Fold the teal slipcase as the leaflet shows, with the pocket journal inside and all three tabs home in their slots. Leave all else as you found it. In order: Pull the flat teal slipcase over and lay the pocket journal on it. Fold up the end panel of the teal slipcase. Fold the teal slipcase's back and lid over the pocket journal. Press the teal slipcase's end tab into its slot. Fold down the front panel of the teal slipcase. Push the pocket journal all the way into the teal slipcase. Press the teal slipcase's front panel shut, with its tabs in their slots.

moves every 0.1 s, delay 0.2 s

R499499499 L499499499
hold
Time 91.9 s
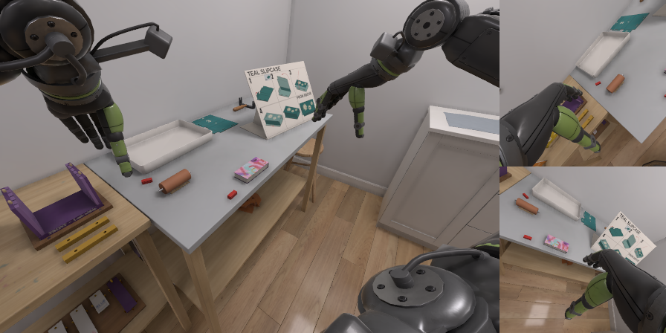C535 R553547360499600500441500580096t515488623i521606624m504606625r487607622l472604602e611526287 L443545322499600500560500420096t515512623i521394624m504394625r487393622l472396602e407521249 E464535

Li501500500r500511501l500502501
Li502500500m501500500r500542494l502524507
Lm502500500r502564467l506554496
Li502500500r503552448l507562468
Lr502525456l504539454
Ll502512462
hold
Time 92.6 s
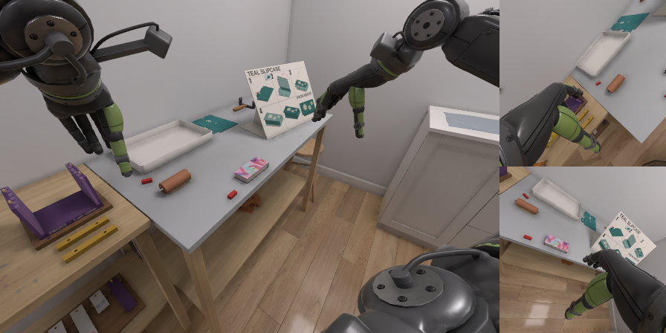C535 R553547360499600500441500580096t515488623i521606624m504606625r487607622l472604602e611526287 L443545322499600500560500420096t515512623i523395624m506394625r490460582l478458588e407521249 E464535

Lr500499495l501499494
Lr500500498l500500498
L500500500501500498500r500500498l500500499
L502501501501500496500r500500498
L503501501502500494500r500500498e498500498
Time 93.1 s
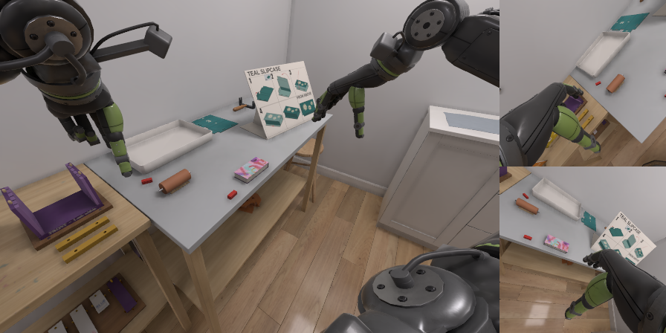C535 R553547360499600500441500580096t515488623i521606624m504606625r487607622l472604602e611526287 L443545322499600500560500420096t515512623i524395624m506394625r490460568l479461560e407521249 E464535

L504501502502499491500
L506501502503499488500r500500499e494500495
L508501503504499485500e493500494
L509499503504498483500e492502493
L511498503504497480500e491504493
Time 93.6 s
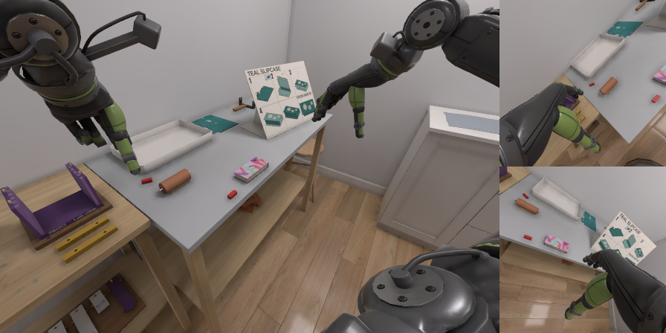C535 R553547360499600500441500580096t515488623i521606624m504606625r487607622l472604602e611526286 L447546323516599504560494420096t515512623i524395624m506394625r490460566l479461560e403522247 E464535

L512495503504496476500e489503491
L512492502504495473500e488503489
L512488502504494471500e487505488
L512484502504493468500e487506488
L510478502504492465500e486507486
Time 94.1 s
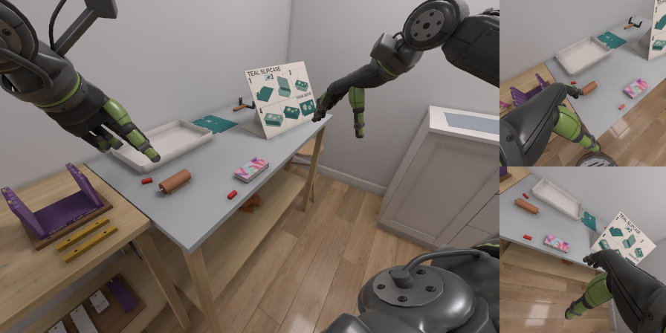C535 R553547360499600500441500580096t515488623i521606624m504606625r487607622l472604602e611526287 L455543326555582515559474424096t515512623i524395624m506394625r490460566l479461560e397524241 E464535

L506473502502491462500e485507484
L501467501501490459500e485507483
L496462500500489456500e485508481
L491458499497488452500e486508480
L489455496493488448500e488505481
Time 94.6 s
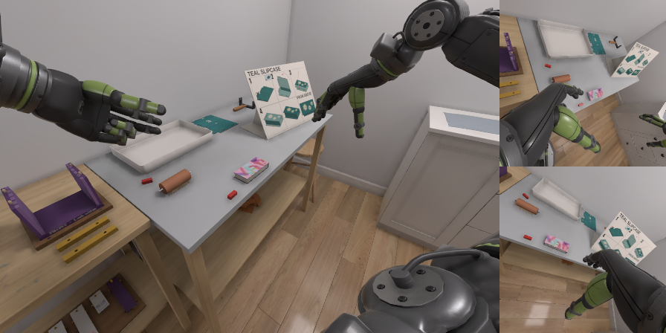C535 R553547360499600500441500580096t515488623i521606624m504606625r487607622l472604602e611527287 L460527328591526531541441430096t515512623i524395624m506394625r490460566l479461560e389528232 E464535

L492458492487490445500e490502482
L497465488481494446500e493499484
L503474487476498449500e497496488
L506481487472500451500e499494490
L506489489469501452500e499493490
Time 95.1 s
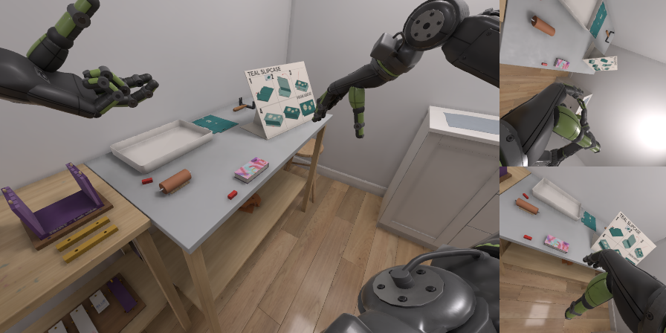C535 R553547360499600500441500580096t515488623i521606624m504606625r487607622l472604602e611527287 L457502325570451552476415452096t515512623i524395624m506394625r490460566l479461560e385528223 E464535

L504494490467501451500e499493490
L499499492465500451500
L489501495465497450500
L474499498468492448500
L456497500473485447500
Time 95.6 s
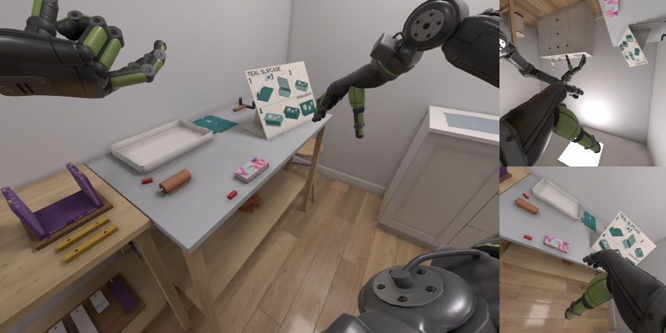C535 R553547360499600500441500580096t515488623i521606624m504606625r487607622l472604602e611527287 L457498322523449583414449492096t515512623i524395624m506394625r490460566l479461560e385524218 E464535

L440496500479479449500
L431500496483476453500e494505479
L429506491486475457500e494507479
L431512485487474459500
L436518478488474461500
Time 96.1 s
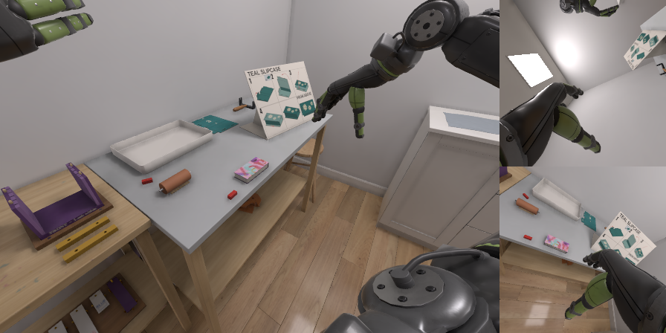C535 R553547360499600500441499580096t515488623i521606624m504606625r487607622l472604602e611527287 L426500321462503593416542465096t515512623i524395624m506394625r490460566l479461560e382525205 E464535

L443525473489475463500
L450529469490475464500
L457532465489476466500
L464533462489477469500
L472533460490477471500
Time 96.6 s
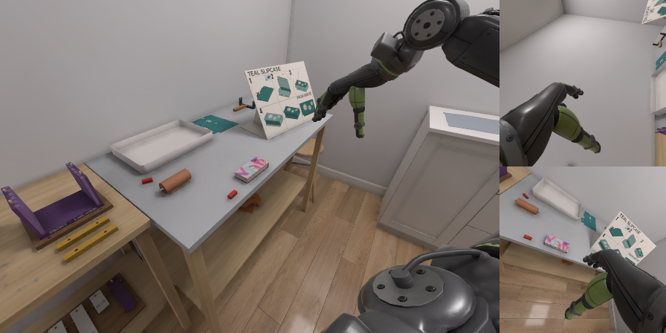C535 R553547361499600500441500580096t515488623i521606624m504606625r487607622l472604602e611527287 L394515306446556563486568428096t515512623i524395624m506394625r490460566l479461560e380529194 E464535

L480532460490478473500
L486531460489480475500
L491529461489481478500
L495526462490482481500
L498523464491484483500
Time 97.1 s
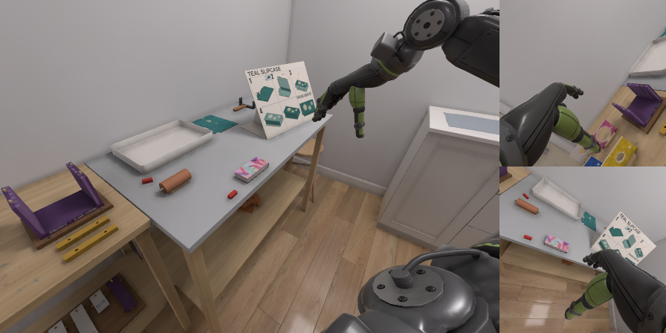C535 R553547361499600500441499580096t515488623i521606624m504606625r487607622l472604602e611527287 L383535283467589531548544424096t515512623i524395624m506394625r490460566l479461560e380532185 E464535

L500520467491486485500
L501517470491487487500
L502514473492489489500
L502511477493491491500
L502508481494492493500
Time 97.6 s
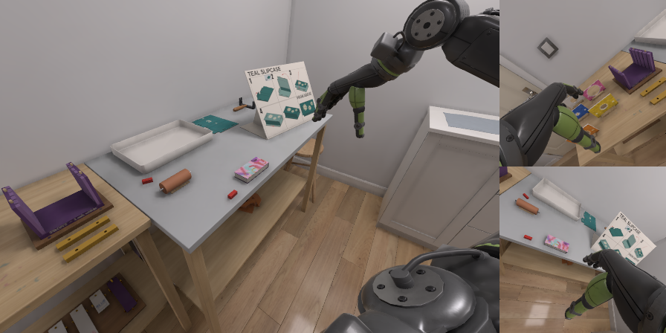C535 R553547361499600500441499580096t515488623i521606624m504606625r487607622l472604602e611527287 L384547264489599510576514437096t515512623i524395624m506394625r490460566l479461560e380534179 E464535

L502506485495494495500
L501504490497496496500
L500502494498498498500
hold
L500500500
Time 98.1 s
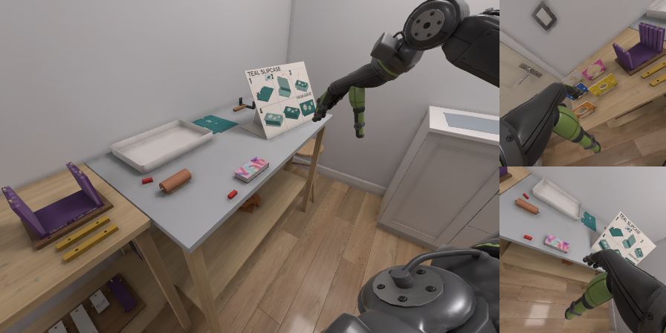C535 R553547361499600500441499580096t515488623i521606624m504606625r487607622l472604602e611527287 L386551255499600501584501446096t515512623i524395624m506394625r490460566l479461560e380535177 E464535

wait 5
L498500500
hold
hold
hold
B501499500
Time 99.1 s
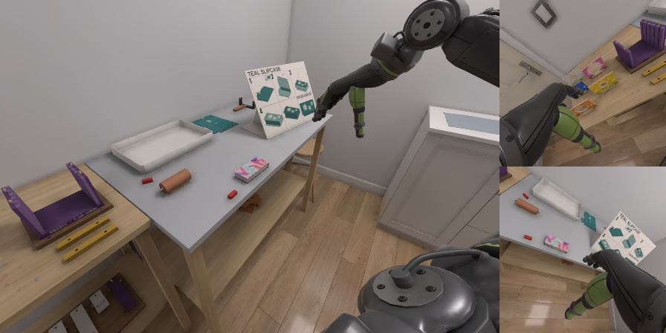C535 R553547361499600500441499580096t515488623i521606624m504606625r487607622l472604602e611527287 L386551255500600500584500446096t515512623i524395624m506394625r490460566l479461560e380535177 E464535

B503495498
B506488496
B510480494
B514472492
B517466489
R501501503 L501499503 B520460487
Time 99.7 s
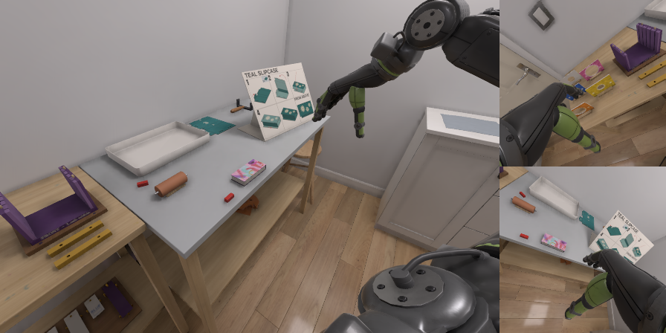C535 R553547361499600500441499580096t515488623i521606624m504606625r487607622l472604602e613527290 L386551255500600500584500446096t515512623i524395624m506394625r490460566l479461560e381535181 E464535

B523454485
B525450484
B527446483
B529442482
B530440481
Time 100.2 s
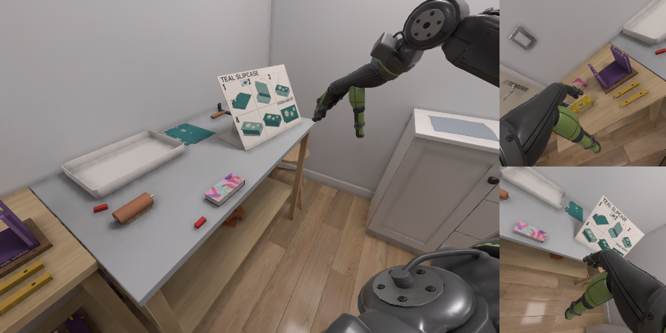C535 R553547361499600500441499580096t515488623i521606624m504606625r487607622l472604602e614527290 L386551255500600500584500446096t515512623i524395624m506394625r490460566l479461560e382535182 E464535

B530438480
B531437480
B531437480
B531438481
B530440481
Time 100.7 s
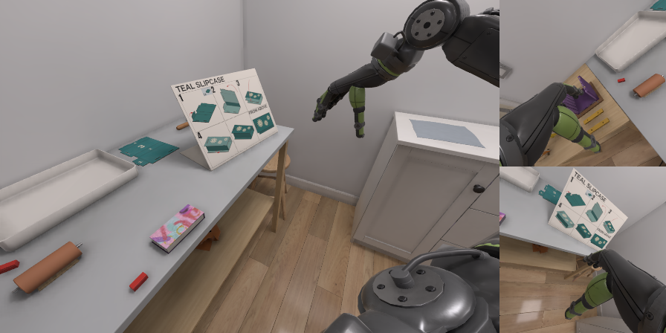C535 R553547361499600500441499580096t515488623i521606624m504606625r487607622l472604602e614527290 L386551255500600500584500446096t515512623i524395624m506394625r490460566l479461560e382535182 E464535

B528443482
B527446483
B525451484
B522456486
B519461488
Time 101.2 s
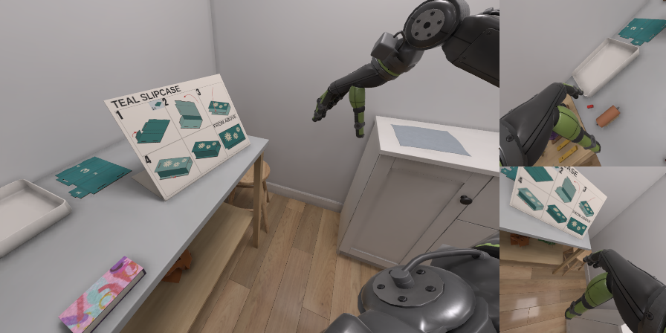C535 R553547361499600500441500580096t515488623i521606624m504606625r487607622l472604602e611527287 L386551255500600500584500446096t515512623i524395624m506394625r490460566l479461560e380535177 E464535

B516467490
B513474492
B510481494
B506489496
B503496498
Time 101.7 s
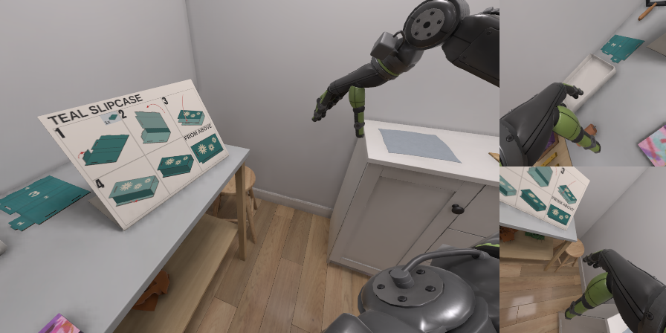C535 R553547360499600500441500580096t515488623i521606624m504606625r487607622l472604602e611526286 L386551254499600500584500446096t515512623i524395624m506394625r490460566l479461560e380535176 E464535

hold
hold
hold
hold
hold
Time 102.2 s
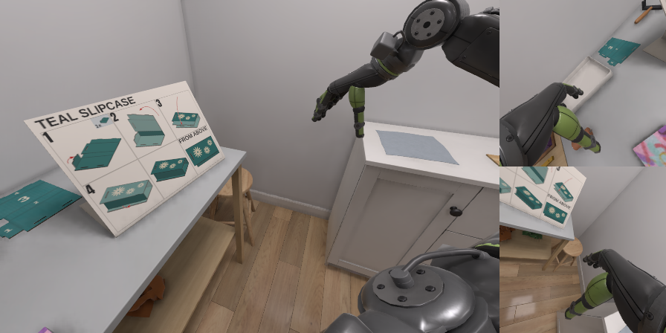C535 R553547361499600500441499580096t515488623i521606624m504606625r487607622l472604602e612527287 L386551255500600500584500446096t515512623i524395624m506394625r490460566l479461560e380535178 E464535

hold
hold
E502500
E517502
E544505
E579509
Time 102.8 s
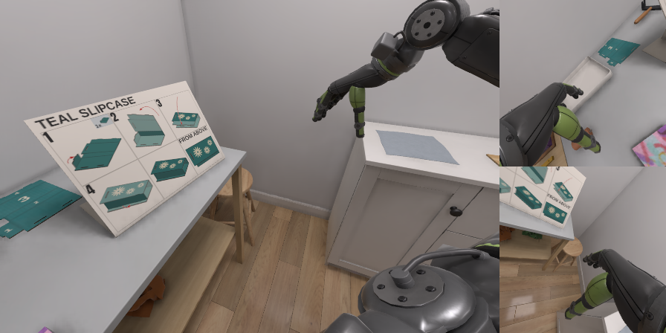C535 R554547360499600500441499581096t515488623i521606624m504606625r487607622l472604602e612527287 L386551255500600500584500445096t515512623i524395624m506394625r490460566l479461560e380535178 E464535

E609512
E630514
E637515
E630514
E609512
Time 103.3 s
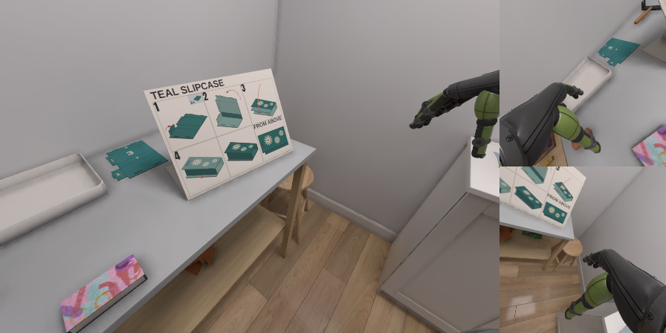C538 R604546328499600500479499598096t515488623i521606624m504606625r487607622l472604602e627525237 L408550300500600500554500416096t515512623i524395624m506394625r490460566l479461560e371534232 E488538

E577508
hold
hold
hold
hold
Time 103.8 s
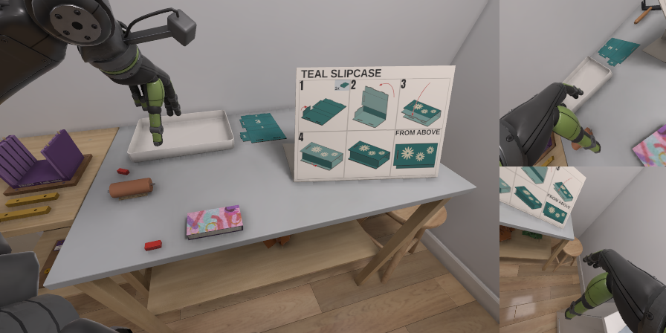C541 R642544259499600501534499594096t515488623i521606624m504606625r487607622l472604602e614524169 L462548339500600500502500400096t515512623i524395624m506394625r490460566l479461560e394533301 E520541

hold
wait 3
R500501502500500501500
R500504504501500502500
R499507506502501503500e506510502
R499509508503501505500e509515503
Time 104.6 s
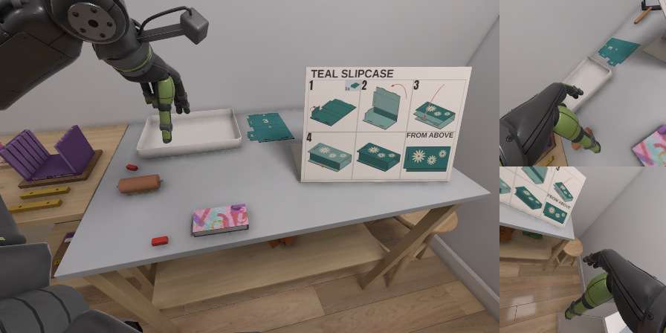C541 R643545258498600501535499594096t515488623i521606624m504606625r487607622l472604602e614525168 L463548339500600500501500400096t515512623i524395624m506394625r490460566l479461560e395533302 E521541

R498513512503501507500e511517505
R497515516503501508500e512518507
R494517519504501509500e514522510
R492519523504501510500e515525512
R488519528504500511500e517526519
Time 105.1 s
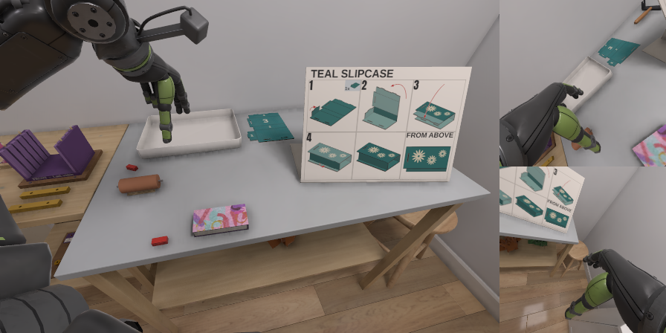C541 R641553265485598508537499593096t515488623i521606624m504606625r487607622l472604602e620534172 L463548339500600500501500400096t515512623i524395624m506394625r490460566l479461560e395533302 E521541

R483519533504499512500e517527522
R478519537504499512500e517527527
R473517541504498512500e517527532
R466514545503496512500e515527538
R459511547502495511500e513523543 Le500500500
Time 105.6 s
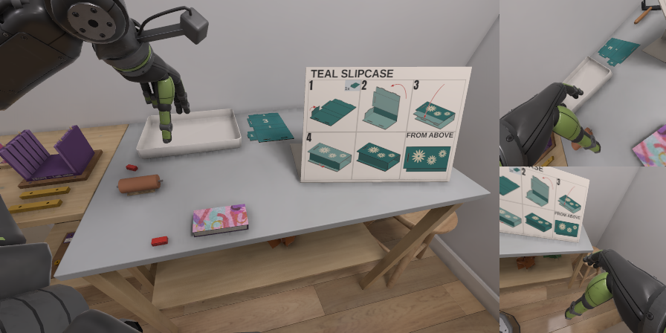C541 R630563283463592514536500593096t515488623i521606624m504606625r487607622l472604602e629549185 L463548339500600500501500400096t515512623i524395624m506394625r490460566l479461560e395533302 E521541

R452507548502495510500e510520546
R445502547501494509500e507516552
R439500545500493508500e504508553
R433496543500492506500e500503555
R428493538500491504500e495499559
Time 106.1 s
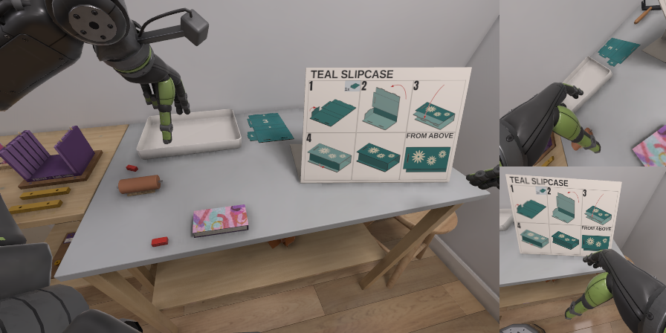C541 R601567309445583510524504597096t515488623i521606624m504606625r487607622l472604602e634559212 L463549339500600500501500400096t515512623i524395624m506394625r490460566l479461560e395533302 E521541

R424492532500491502500e490493559
R421492526500491500500e486487557
R421491519500491498500e482483555
R422492512500492497500e477478551
R424495505500492495500e473473547
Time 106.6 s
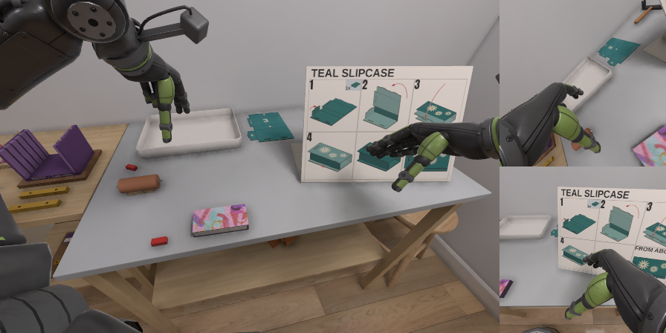C541 R560563325442582499507506600096t515488623i521606624m504606625r487607622l472604602e627554244 L463548339500600500501500400096t515512623i524395624m506394625r490460566l479461560e395533301 E521541

R427499499500493494500e470474543
R432500495501493493500e467471538
R437504492501494492500e466471533
R444507489502495491500e464470528
R450510487503495491500e463471523
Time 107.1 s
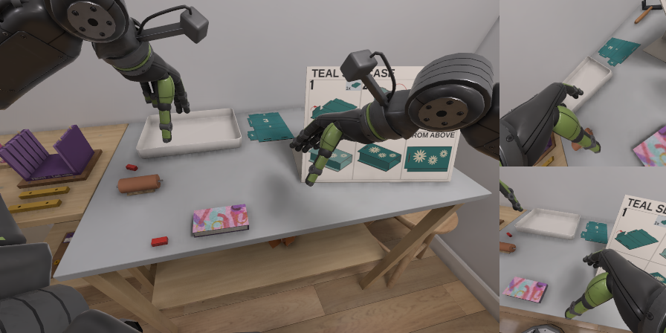C541 R524563325453588492495507600096t515488623i521606624m504606625r487607622l472604602e614542263 L463548339500600500501500400096t515512623i524395624m506394625r490460566l479461560e395532301 E521541

R457512486503496491500e464473518
R463513486503497491500e465476515
R470513488503497492500e467478511
R475513489503497493500e470481508
R480512489502498493500e472484506
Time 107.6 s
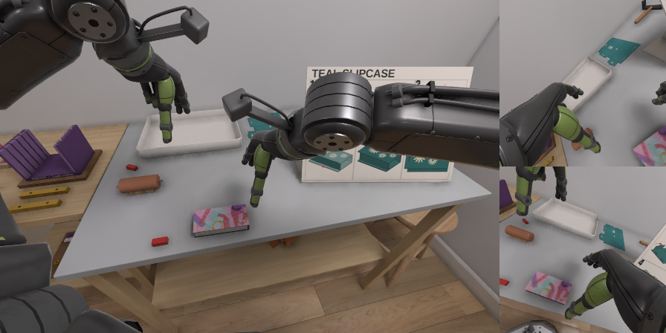C541 R500570319470595493488503599096t515488623i521606624m504606625r487607622l472604602e594527275 L463548339500600500501500400096t515512623i524395624m506394625r490460566l479461560e396533301 E521541

R484511491502499494500e476486504
R489509493502499495500e480489503
R492507494502499496500e485492502
R495504496e489495501
R498503497501500499500
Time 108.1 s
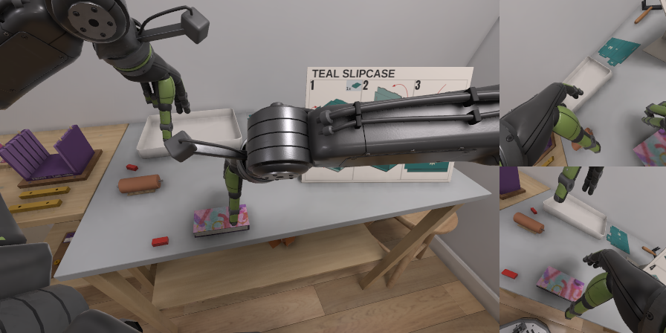C541 R491577314481598496485501599096t515488623i521606624m504606625r487607622l472604602e581518278 L463548339500600500501500400096t515512623i524395624m506394625r490460566l479461560e396533301 E521541

hold
R500499499
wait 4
R501498498
hold
hold
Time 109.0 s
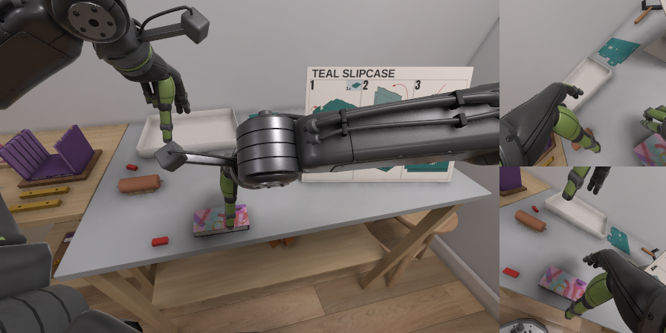C541 R490578314483598497485500599096t515488623i521606624m504606625r487607622l472604602e578516278 L463548339500600500501500400096t515512623i524395624m506394625r490460566l479461560e396532301 E521541

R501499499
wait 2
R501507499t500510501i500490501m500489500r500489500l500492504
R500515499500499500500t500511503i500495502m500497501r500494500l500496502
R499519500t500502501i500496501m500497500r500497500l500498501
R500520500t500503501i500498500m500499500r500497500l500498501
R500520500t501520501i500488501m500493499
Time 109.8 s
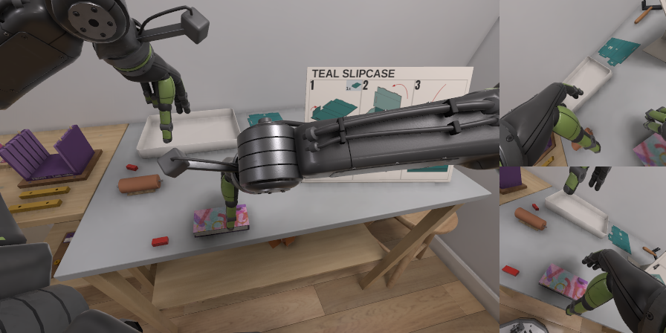C541 R490582314483598497484500599089t515496625i521600626m504601626r488599622l472599605e577519280 L463548339500600500501500400096t515512623i524395624m506394625r490460566l479461560e396532301 E521541

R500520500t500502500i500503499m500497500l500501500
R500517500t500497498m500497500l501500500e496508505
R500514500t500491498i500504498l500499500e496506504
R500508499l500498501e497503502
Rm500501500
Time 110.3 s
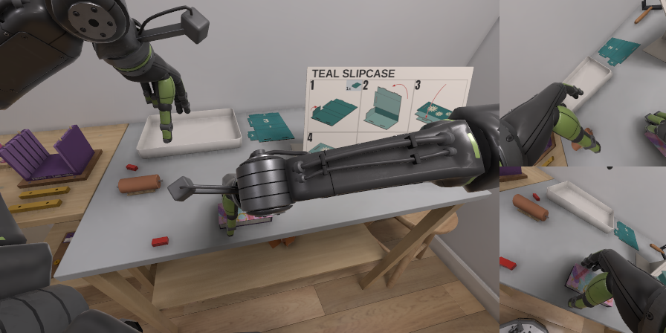C541 R490593314483598497484500599083t515499625i521598626m504597625r488596622l472599605e576525283 L463548339500600500501500400096t515512623i524395624m506394625r490460566l479461560e396532301 E521541

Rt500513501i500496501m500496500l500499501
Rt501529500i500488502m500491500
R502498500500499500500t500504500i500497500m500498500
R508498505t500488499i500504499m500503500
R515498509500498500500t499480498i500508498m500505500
